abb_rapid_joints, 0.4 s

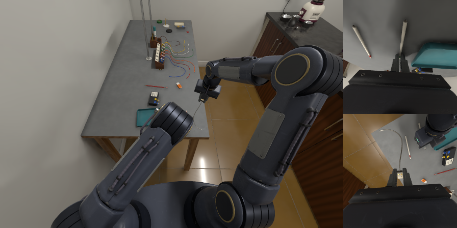R joints 3 32 1 92 -24 47 39, 540 -246 190, 18 4 -98, 46 88 12, 15. L joints -54 85 -36 79 -40 5 82, 592 -97 16, 62 -5 -79, 8 100 0, 4. Torso joints 522. Camera 46 -12 767, 59 -8 -80, -14 -99 0
T_ROB_R: MoveAbsJ [2.6,32.3,0.7,91.9,-24.0,47.0,39.2], vmax, fine, tool0;
T_ROB_R: g_MoveTo 15.2;
T_ROB_L: MoveAbsJ [-53.6,84.9,-36.1,79.3,-39.8,4.9,82.1], vmax, fine, tool0;
T_ROB_L: g_MoveTo 3.7;
Set_torso [521.5];

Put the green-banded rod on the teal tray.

T_ROB_R: MoveAbsJ [2.5,32.6,2.2,92.1,-24.6,47.4,35.5], vmax, fine, tool0;
T_ROB_R: g_MoveTo 0.0;
T_ROB_L: MoveAbsJ [-54.0,81.1,-35.7,82.6,-40.8,4.4,80.1], vmax, fine, tool0;
T_ROB_L: g_MoveTo 0.5;
